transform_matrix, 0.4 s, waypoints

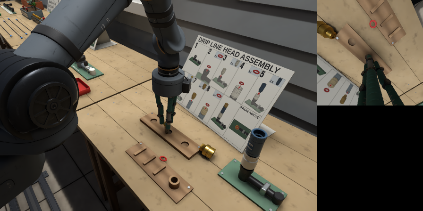R 539 -117 61, -1 1 -100, -96 27 1, 24. Base. Camera 45 -420 557, 67 46 -59, 55 -83 -2
matrix: -0.266 -0.964 -0.005 0.539 -0.964 0.266 0.010 -0.117 -0.008 0.008 -1.000 0.061; gripper: 0.024
base: 0.000 0.000 0.000

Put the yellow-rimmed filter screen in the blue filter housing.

matrix: 0.189 -0.982 -0.004 0.526 -0.982 -0.189 0.011 -0.210 -0.012 0.001 -1.000 0.155; gripper: 0.020
